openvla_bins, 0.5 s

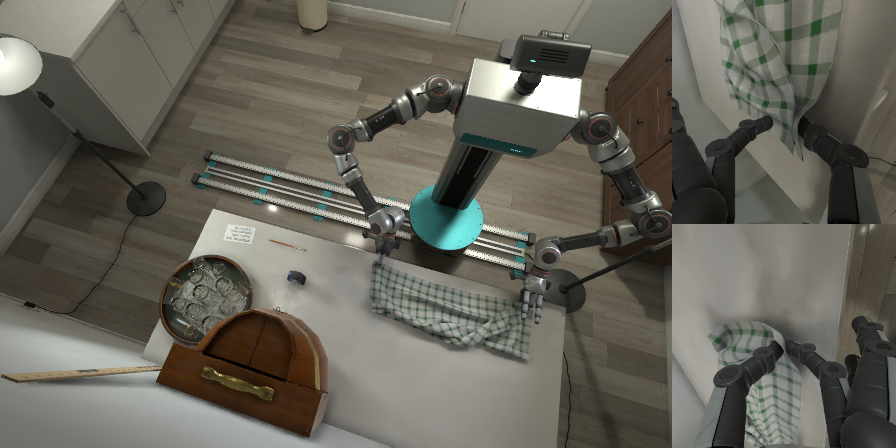R 177 159 1514, -13 78 61, 28 -56 78, 0, tips 0 -9 145, 23 77 145, 0 7 148, -23 78 145. L 719 321 1432, -20 91 37, 24 -32 92, 23, tips 0 21 145, 23 -102 129, 0 -20 146, -23 -103 129. Base. Camera 2272, -3 -40 -92

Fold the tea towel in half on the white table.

128 128 128 128 128 128 0 128 128 128 128 128 128 128 128 128 128 128 128 129 121 126 128 128 128 44 128 128 128 128 128 128 128 128 128 128 128 128 128 128 128
